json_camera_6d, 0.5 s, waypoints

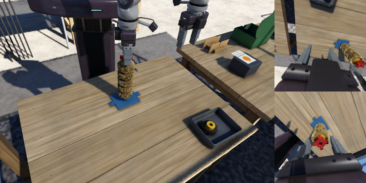R -41 -138 702, -7 70 71, 10 71 -70, 66. L 199 -196 719, -7 70 71, -85 33 -40, 60. Base. Camera 1414, 7 -70 -71
{"right": {"position": [-0.041, -0.138, 0.702], "rotation": [0.992, -0.019, 0.123, 0.100, 0.711, -0.696], "gripper": 0.066}, "left": {"position": [0.199, -0.196, 0.719], "rotation": [0.515, 0.630, -0.581, -0.855, 0.326, -0.404], "gripper": 0.060}, "base": [0.000, 0.000, 0.000]}

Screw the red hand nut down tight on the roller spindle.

{"right": {"position": [-0.042, -0.138, 0.702], "rotation": [0.843, -0.334, 0.422, 0.533, 0.628, -0.567], "gripper": 0.066}, "left": {"position": [0.198, -0.196, 0.719], "rotation": [0.515, 0.630, -0.582, -0.855, 0.326, -0.404], "gripper": 0.060}, "base": [0.000, 0.000, 0.000]}
